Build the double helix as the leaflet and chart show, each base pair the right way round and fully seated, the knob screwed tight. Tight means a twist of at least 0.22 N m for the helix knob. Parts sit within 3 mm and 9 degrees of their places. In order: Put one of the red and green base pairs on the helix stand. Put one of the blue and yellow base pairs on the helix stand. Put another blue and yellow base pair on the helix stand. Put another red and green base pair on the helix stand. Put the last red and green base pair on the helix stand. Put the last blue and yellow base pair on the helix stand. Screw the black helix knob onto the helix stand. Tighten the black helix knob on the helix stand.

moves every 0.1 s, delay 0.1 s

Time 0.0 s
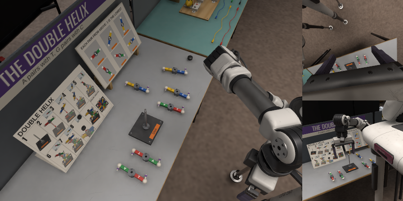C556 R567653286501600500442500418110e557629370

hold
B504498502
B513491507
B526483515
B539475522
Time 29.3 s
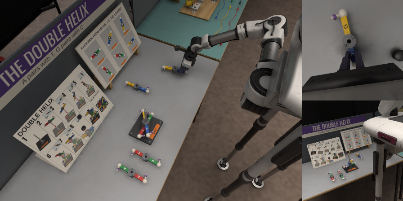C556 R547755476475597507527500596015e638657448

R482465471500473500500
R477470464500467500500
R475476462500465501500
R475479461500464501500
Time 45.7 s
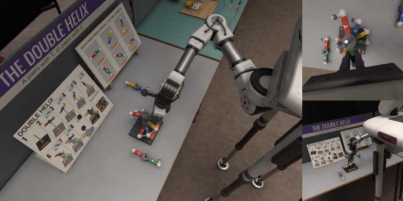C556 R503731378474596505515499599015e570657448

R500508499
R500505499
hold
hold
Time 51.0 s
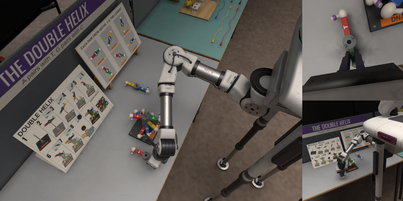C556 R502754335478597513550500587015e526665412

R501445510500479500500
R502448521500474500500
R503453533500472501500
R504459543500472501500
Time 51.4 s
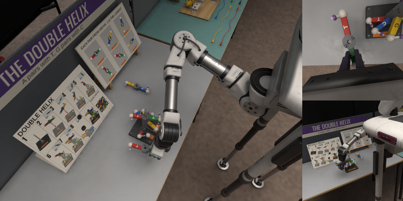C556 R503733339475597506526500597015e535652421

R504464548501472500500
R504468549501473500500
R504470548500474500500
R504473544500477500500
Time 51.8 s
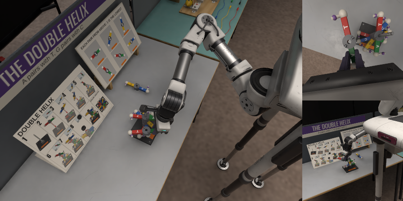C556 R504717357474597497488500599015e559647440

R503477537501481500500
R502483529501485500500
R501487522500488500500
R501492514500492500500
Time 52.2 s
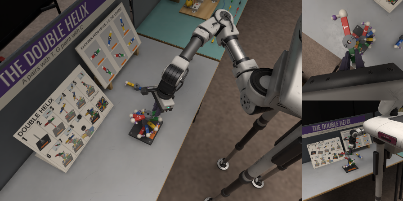C556 R506708372476597490461500592015e577651449

R501496506
R500499501
hold
hold
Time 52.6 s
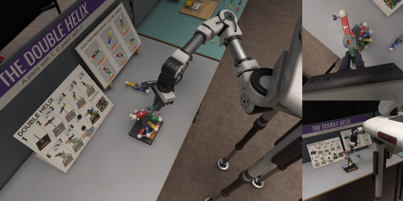C556 R506706376477597488455500589015e580652451

R496503507499500501500
R492506514499499502500
R490508519499499503500
R491508518499500503500
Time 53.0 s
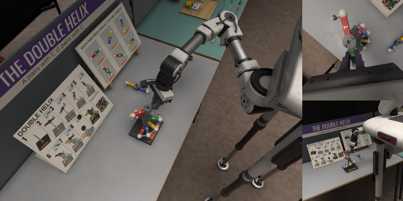C556 R504707379476596487454500589015e582654452

R494507512499500502500
R497507505
R499509500
R500510499
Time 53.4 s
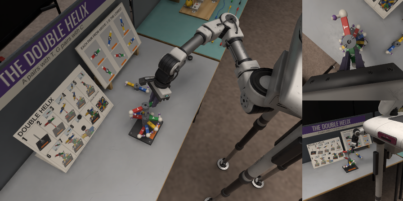C556 R502711383474595486454500589015e585658453

R500511500e498510501
R501511500e500509502
R501511500
R500509500
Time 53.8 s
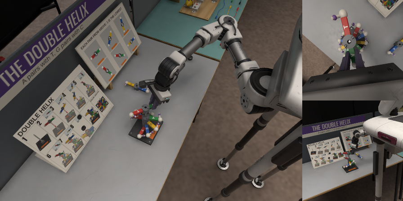C556 R502715383473595486454500589015e584661454

R500506500
hold
hold
hold
R500505500501500498500
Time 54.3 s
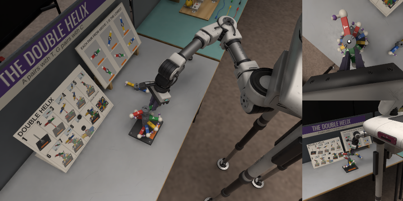C556 R502717383473595486454500589015e584662454

R500511500502500496500
R500520499502500496500
R500524500
R500521500
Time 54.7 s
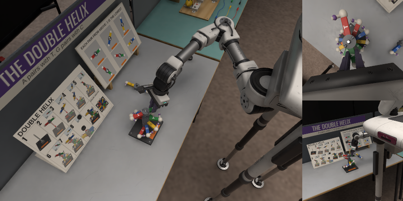C556 R502724383478597488454500589015e581663453

R500513500
R500508500
R500505500
hold
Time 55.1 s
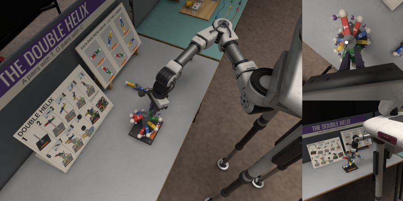C556 R502727383477597488454500589015e581665453

hold
R500502500500500499521
R500501500500500500500
R500500500
R500498500
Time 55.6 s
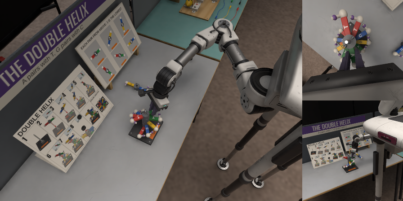C556 R502727383477596488454500589020e581665454

R500487500
R500475500
R500459501
R499451504500502500500
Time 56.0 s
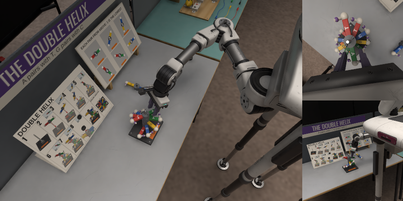C556 R502721383476596488454500589036e582660453

R495463522501509500500
R490485543500517499500
R486508557500522499500
R485521560500523500500
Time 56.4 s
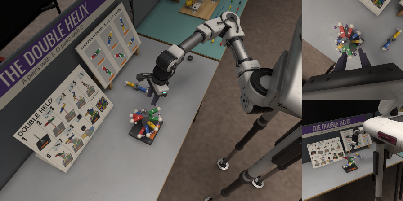C556 R500709391475596491464500593036e586656453

R484527559500523500500
R485529559500523500500
R485531559500523500500
R485532558500524500500
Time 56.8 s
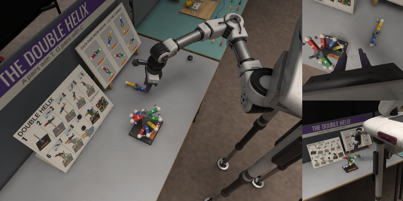C556 R494720418474597499499500600036e592661455

R486534554500524500500
R488537546501523500500
R492539532501520500500e493521501
R496538517501516500500
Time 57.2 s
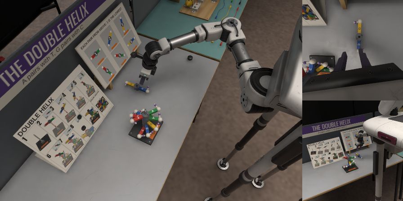C556 R489733439476597508531500595036e590668456

R498532505500512501500
R499523501500509501500
R500513500
hold
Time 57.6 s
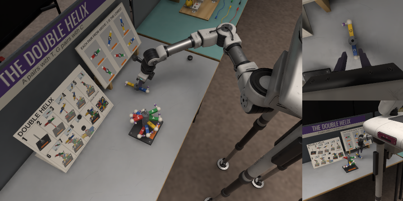C556 R488744441477597511545500590036e589672456

hold
hold
hold
R500507501
R500514502500501500500
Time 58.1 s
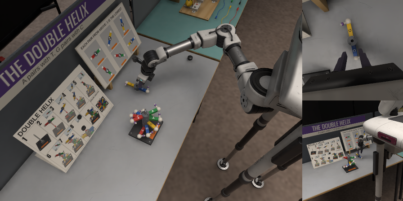C556 R488746442477597512546500589036e589673456

R501521503
R501523502
R501523501
R500519500
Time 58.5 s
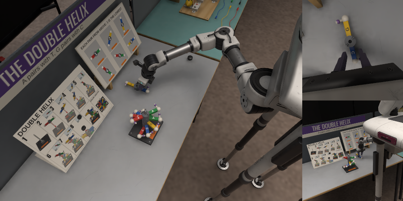C556 R488754443477597512546500589036e588677456

R500515500
R500511500
hold
R500502500
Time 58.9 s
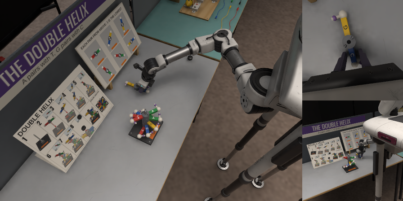C556 R488760443477597512546500589036e588680455

hold
hold
R500500500500500500464
hold
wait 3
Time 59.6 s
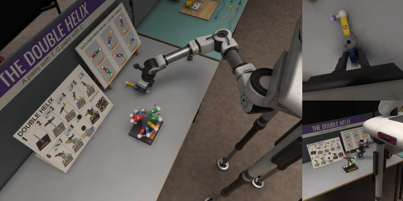C556 R488760443477597512546500589025e588680455

hold
R500494500
R500483500
R500468500500497500500
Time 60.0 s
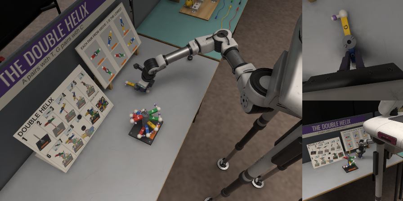C556 R488759443477597512546500589015e588680455

R500453500500491500500
R501443500500484500500
R501438500501477500500
R502440494501472500500
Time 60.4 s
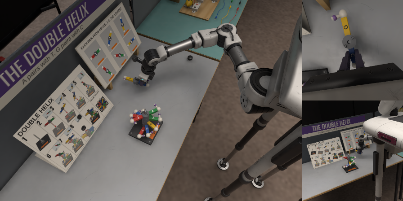C556 R488742442476597509536500593015e590671456

R505444484500469500500
R509453471500467500500
R512462459500466499500
R515472450500467499500
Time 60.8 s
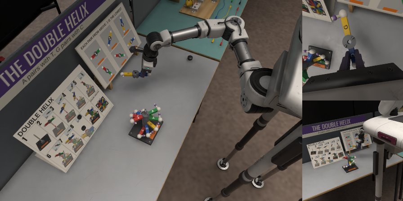C556 R490720436474596499495500600015e595662455

R516479444500469500500
R518483441500470500500
R518485440500470500500
R517486441500470499500
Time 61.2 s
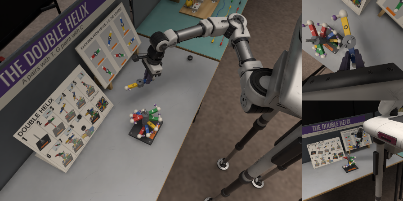C556 R497709412478597488449499586015e594659455

R516488443499471499500
R515490448499474499500e478504497
R513493456499477500500
R509499468500482500500
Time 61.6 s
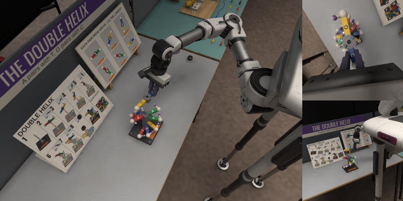C556 R503705392484597481423500563015e588659454

R505506482500487500500
R502508492499492500500
R500505498499496500500
hold
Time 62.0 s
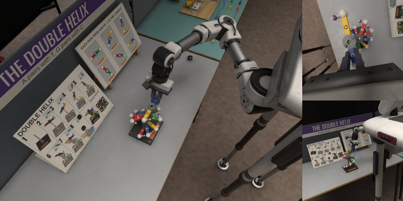C556 R506706383488597478411500546015e583661453

R500500500
hold
R499500501
R493502504499500501500
R486504507497499501500
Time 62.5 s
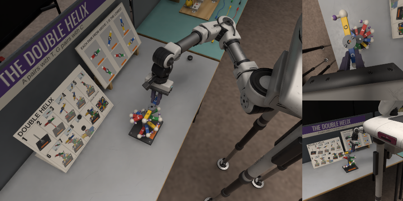C556 R505706383488597477411500545015e583661453

R482505509496498501500
R483505509497499501500
R489506506
R495507502499500501500
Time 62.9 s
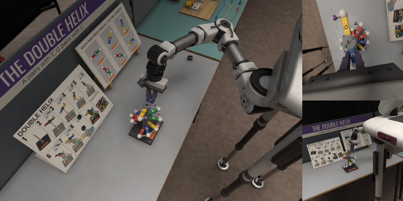C556 R499708387488596473410501544015e581665453

R499509500
R500510500
R501511501
R501510501
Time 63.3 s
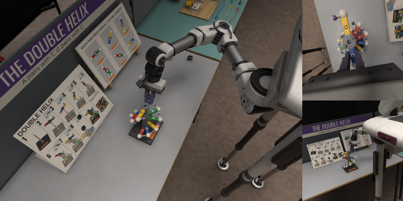C556 R498712387487595472410500544015e581667454

R500510500
R500510500
R500507500
hold
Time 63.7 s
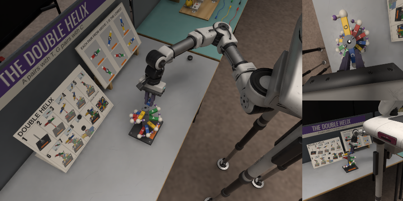C556 R498717387487595472410501544015e581670454

hold
R500504500503500499500
R500508500505500498500
R500511500505500498500
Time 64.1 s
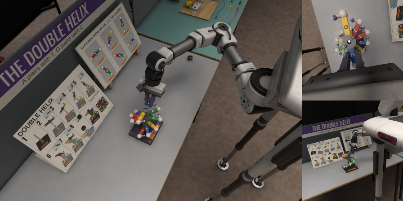C556 R498718387488596474410500544015e581670454

R500510500
R500507500
R500505500
hold
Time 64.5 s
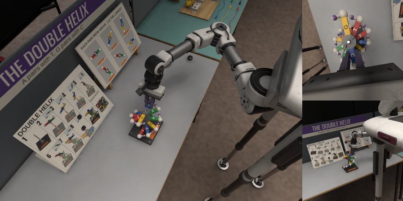C556 R498721387489597477410500544015e579669453

hold
R500502501500500500521
R500500501
hold
R500498500
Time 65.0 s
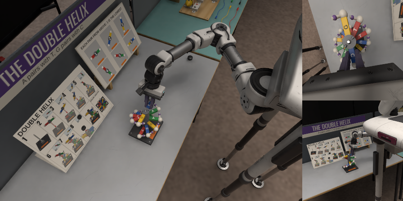C556 R498721387489596476410500544018e579670453

R500489500
R500476500
R502463503501500500500
R505458509501499500518
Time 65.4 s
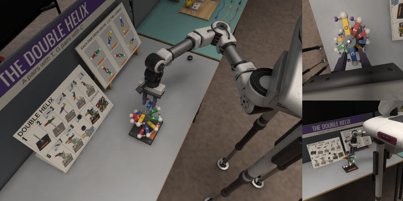C556 R498717387489597477410500544036e579667453

R515474527502496499500
R524496544502493499500
R530513553503492498500
R531517554503491498500
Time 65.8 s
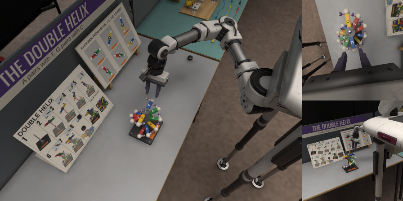C556 R505707399491597478408500538042e592665456

R531519553504491498500
R530519553504492499500
R530519553504492499500
R530519554504492499500
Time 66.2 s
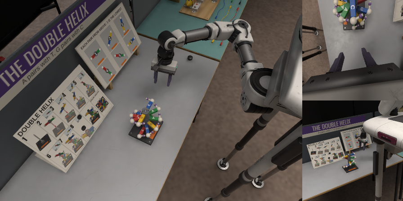C556 R516713418494598482404500528054e605669457

R530519554504491499500
R530519553504492499500
R530519553504492499500
R530519554504492499500
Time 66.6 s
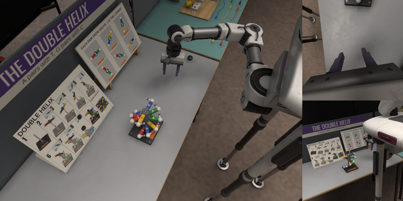C556 R528721440497599486401500517054e620673456

R530519553504491499500
R530519553504491500500
R530519553504492500500
R530519554504492500500
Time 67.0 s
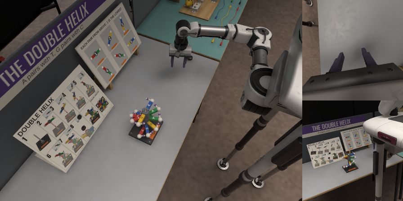C556 R542730464499600491400500503054e633677452

R530519553504492500500
R529519553504492500500
R528519551504492500500
R527518548503492500500e506509497
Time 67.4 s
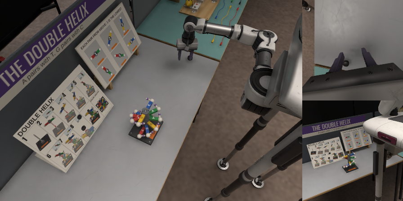C556 R552736483500600495400500494054e637679451

R523515542503493500500e503510498
R519512535503494500500e501507499
R514509526503496500500e500502500
R510507519502497500500
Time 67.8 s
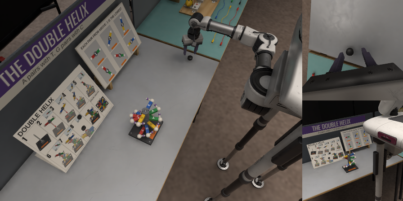C556 R563743501500600499402500483054e638682450

R505503510
R502501504
hold
hold
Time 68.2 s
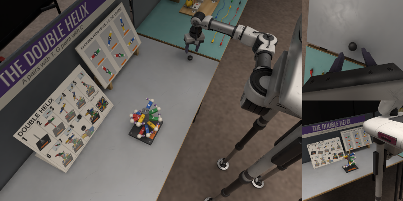C556 R565745505500600500402500481054e638682450

hold
R499507500500502500500
R499514500500504500500
R499522500500505500500
R500524500500505500500
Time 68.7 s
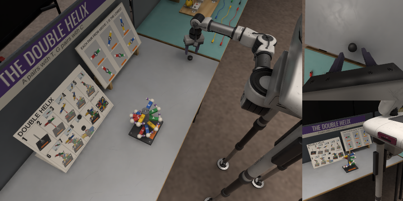C556 R565749505500600500401500485054e637685450

R500523500
R500519500
R500515500
R500511500
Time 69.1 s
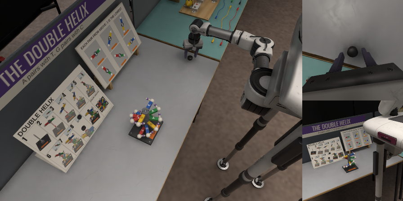C556 R565757505500600500401500488054e637688450

R500506500
hold
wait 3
R500500500500500500460
R500500500500500500460
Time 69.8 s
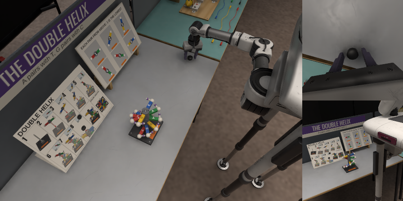C556 R565759505500600500401500488054e636689450

R500500500500500500460
hold
hold
R500500500500500500461
hold
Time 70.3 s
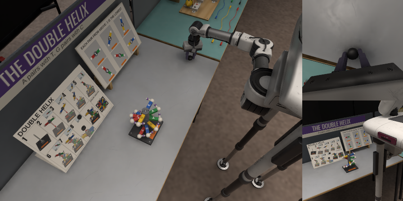C556 R565759505500600500401500488033e637689450

hold
R500498500
R500488500
R500475500
R500459500
R500448500
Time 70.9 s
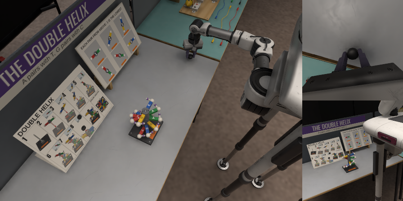C556 R565755505500600500401500488033e637687450

R500439499e502474501
R498437496500499500500e501473501
R491442485500495500500e500473500
R483450472500490500500
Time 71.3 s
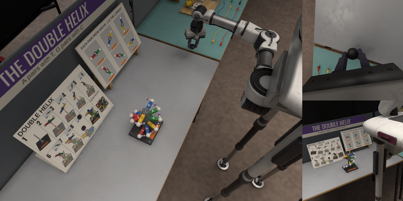C556 R564729504500600501401500487033e638673450

R475464458499485500500
R470476450499481500500
R467487445500480500500
R466492444500480500500
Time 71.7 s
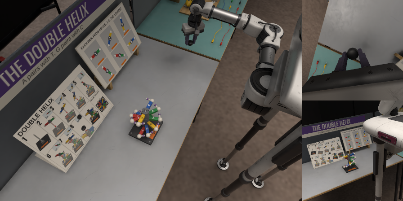C556 R556716490500600500405500469033e637668450

R466493444499480500500
R466493444499479500500
R466494444500479500500
R466494444500479500500
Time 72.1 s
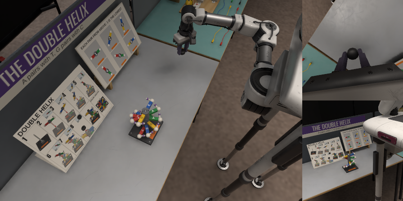C556 R540712464500600501419500441033e629666453

R466494444499480500500
R467493445499480500500
R467493444499480500500
R466493445500479500500
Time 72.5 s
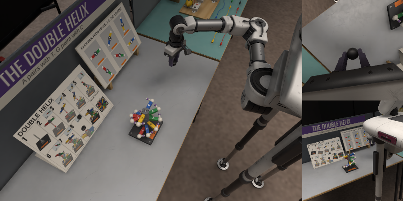C556 R527710442500600500439500421033e614663456

R466494444500479500500
R466494444500480500500
R466494445500480500500
R466493445499480500500
